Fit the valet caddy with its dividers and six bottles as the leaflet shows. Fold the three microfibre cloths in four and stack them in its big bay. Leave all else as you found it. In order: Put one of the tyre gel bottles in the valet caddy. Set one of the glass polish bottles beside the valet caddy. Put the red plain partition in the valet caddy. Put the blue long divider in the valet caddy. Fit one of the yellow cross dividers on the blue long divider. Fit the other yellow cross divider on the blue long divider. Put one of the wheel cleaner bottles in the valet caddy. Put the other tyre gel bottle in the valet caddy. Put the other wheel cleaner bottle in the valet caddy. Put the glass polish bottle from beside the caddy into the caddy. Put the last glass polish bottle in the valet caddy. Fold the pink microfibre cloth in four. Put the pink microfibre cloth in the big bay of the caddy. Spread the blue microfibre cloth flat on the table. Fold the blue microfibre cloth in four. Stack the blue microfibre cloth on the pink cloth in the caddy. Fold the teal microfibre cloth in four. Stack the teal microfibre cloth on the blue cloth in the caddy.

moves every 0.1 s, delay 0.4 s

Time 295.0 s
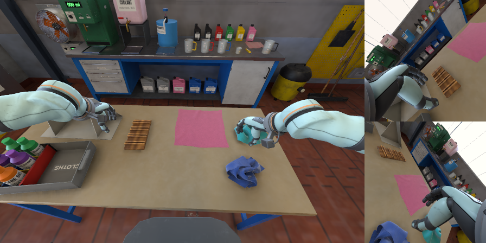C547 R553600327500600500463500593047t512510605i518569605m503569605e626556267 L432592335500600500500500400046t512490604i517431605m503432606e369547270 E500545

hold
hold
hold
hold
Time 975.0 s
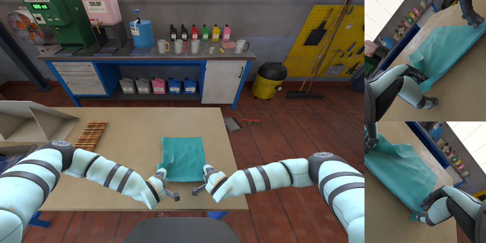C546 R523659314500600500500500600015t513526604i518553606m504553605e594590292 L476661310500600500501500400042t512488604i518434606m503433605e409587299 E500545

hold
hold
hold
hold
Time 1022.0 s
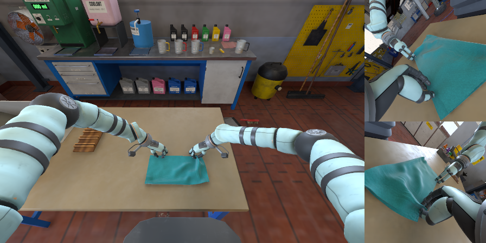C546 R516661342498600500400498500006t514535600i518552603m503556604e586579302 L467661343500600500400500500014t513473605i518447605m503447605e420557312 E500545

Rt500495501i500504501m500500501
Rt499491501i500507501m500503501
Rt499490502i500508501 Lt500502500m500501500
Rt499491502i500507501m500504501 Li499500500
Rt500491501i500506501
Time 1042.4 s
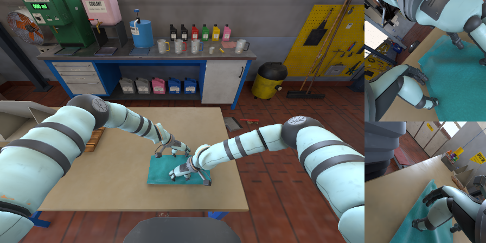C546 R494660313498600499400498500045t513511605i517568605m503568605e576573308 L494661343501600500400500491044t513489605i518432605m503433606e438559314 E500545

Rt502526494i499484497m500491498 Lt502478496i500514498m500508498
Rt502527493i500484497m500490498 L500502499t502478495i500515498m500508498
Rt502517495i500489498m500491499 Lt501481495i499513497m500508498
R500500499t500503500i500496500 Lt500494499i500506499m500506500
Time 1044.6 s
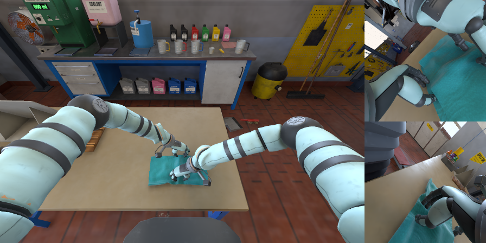C546 R494661313498600499400498500030t513519604i518561605m503562605e575573309 L494661343501600500400501491030t513482604i518439605m503439606e438559314 E500545

R500500499t504527486i500482492m501489496 L499500500t503477489i499515494m501509497
R500500499t502517492i500487495m500493498 Lt501488495i500510497m501506499
R500501498t502511496i500490497m500496500 L500500499t501494498i500506499m500502500
Rt500506498i499493498m500498500 Lt500498500i501504500m500500501
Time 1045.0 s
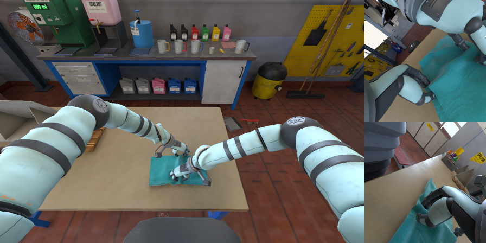C546 R494661313498600499400498500004t514535600i517550603m503555603e575573309 L494661343500600500400500491005t514466601i517450603m503446604e438560314 E500545

Rt500503500i499495499m500498500 L500501499t500500501i500502500
Rt500500501i500497500m500499501 Lt499502502i500501501
Rt500499501i500498500 L499502499m500499501
R500502499t500496502i500501501m500501501 Lt499504502i500498501m500498501
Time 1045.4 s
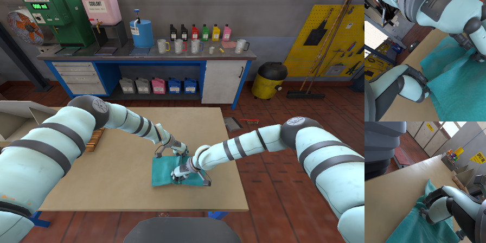C546 R494661313498600499400498500001t514537600i518550603m504552603e575573308 L494661343501600500400501491000t514463600i517451603m504450603e438560314 E500545

Rt499493502i500504501m500502501 L499502499i500497501
Rt500501500i500499500m500500501 L499501499t500498500i500501500m500501500
Rt501509497i500495498m500498499 Lt500493498i500504499m500503499
R500502499t502516493i500490496m500495498
Rt503523488i499485493m500492497 Lt501486494i500509497m500505499
Rt504527484i499482491m500491496 Lt503478488i499515493m500507497
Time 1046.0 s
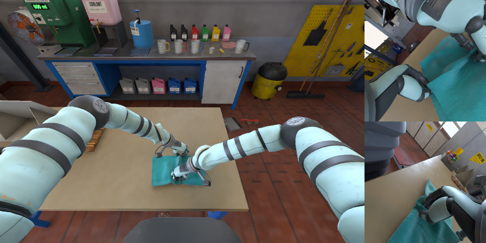C546 R494661313497600499400497500004t513534602i517549604m504551604e575573309 L494661344501600500400501491003t513466603i517452604m504449604e438560314 E500545

Rt504528483i499481491 Lt504472484i499519491m500509496
Rm501491496 Lt504471482i500520489m500509495
Rt505528483i500480491m501491496 Lt505471482i501521490
Ri500480490 Li500521489m501508496
Rt505529483i500479490m500491496 Lt504471482
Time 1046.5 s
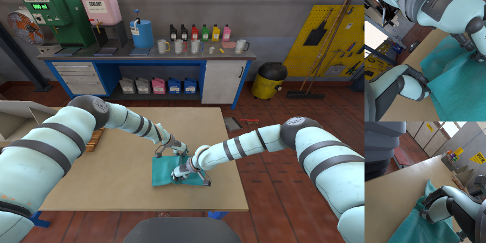C546 R494661313497600499400497500000t513536602i516548603m503549603e575573309 L494661343501600500400501491000t513464603i515452604m504452604e438560314 E500545

Rt504529482m500490496 Lt503470481i499522489
hold
hold
Lm500505497
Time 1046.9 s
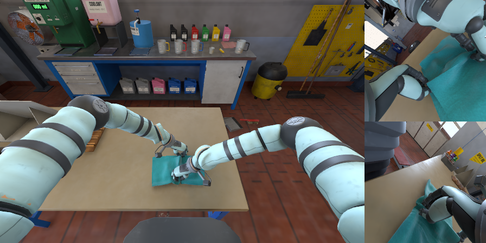C546 R494661313497600499400497500000t513536602i518548604m504548604e575573309 L494661343501600500400501491000t515463602i518453604m504457602e438560314 E500545

Rt505530482 Li499524488m500506498
hold
Rm500490495 Lt503470481
Ri500478489
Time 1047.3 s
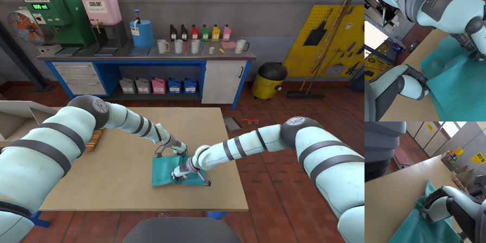C546 R494661313497600499400497500000t513536602i517548604m504548604e575573309 L494661344501600500400501491000t515462602i517452605m504458602e438560314 E500545

Li498525487
Lt503471481
R500501499 L499501499
R500499499 L499499499
R500496499501500499500 L499495499500501501500
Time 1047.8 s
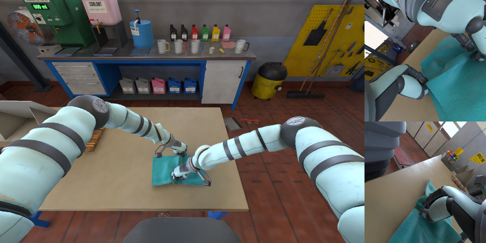C546 R494661313497600499400497500000t513536602i517549604m504548604e575573309 L494661344501600500400501491000t515461602i518452605m504463600e438560314 E500545

R500492499501499499500t505530481 L499491498
R500488498 L499488497500502500500m500501500
R500487498500499499500 L499487498
R501487498500499499500 L499487498500502500500
R501487499500499499500 L499487498m500501499
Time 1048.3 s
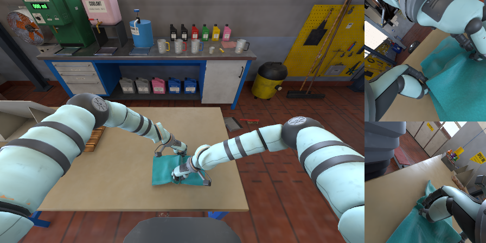C546 R494660313498600500400498499000t513536603i517549604m504548604e576573308 L494660343500600500400500492000t515459602i519451605m504463600e438558314 E500545

R500487499 L499487499500501500500
R500487498 L499488499
R500487498500499500500 L500487499500501500500t503472482
R499487498 L500487498
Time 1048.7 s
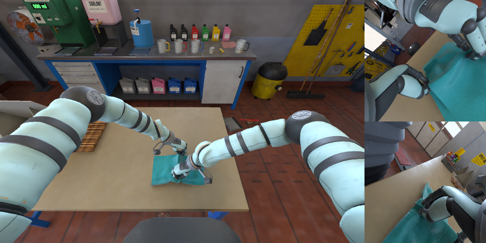C546 R495655313499600500400499498000t513536603i517549604m504548604e576568309 L494655343500600500400500495000t515459602i519451605m504463600e437554314 E500545

R499487498500500499500 L499487498
R500487498 L499487499i497528486
R500488498 L500487499m500501500
R499489499 L500489499
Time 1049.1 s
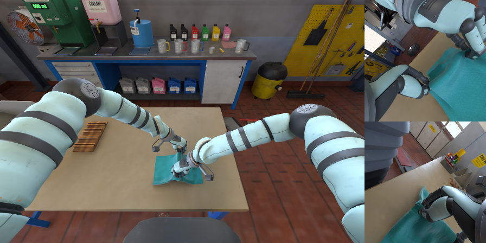C546 R495649313500600500400500497000t513536603i517549604m504548604e577564310 L493649343500600500400500496000t515459602i519451606m504464600e437549314 E500545

R500490499 L500490499t504472481m500502500
R500492498 L500492499
R499494498 L500494499i497529485
Lt504471481
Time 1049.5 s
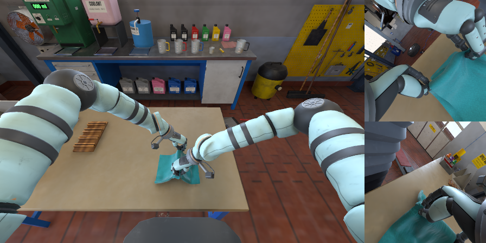C546 R494644313501600500400501497000t513536603i517549604m504548604e577559311 L493644343500600500400500496000t514458602i518451606m504464600e436543314 E500545

hold
hold
Lt504471480
Li497530484m501502499
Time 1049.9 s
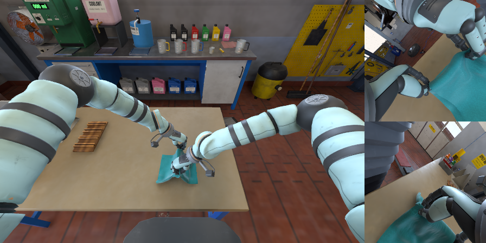C546 R494642313501600500400501497000t513536603i517549604m504548604e578557311 L493642343500600500400500496000t514458602i518451606m504465600e436541314 E500545

hold
R500496498 L499496499
R500493498 L499493499
R500490498 L500490499
R501489499500499500500 L500488498
R501488499 L500487498
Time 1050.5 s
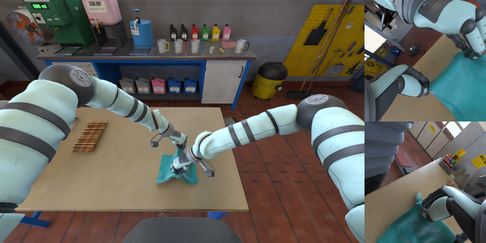C546 R494642313501600500400501497000t513536603i517549604m504548604e578557311 L493642343500600500400500496000t514458602i518450606m505465600e436541314 E500545

R500486498 L500487499
R500486498500499500500 L500487499501499500500
R500486498 L500486499
R500486498 L500485499
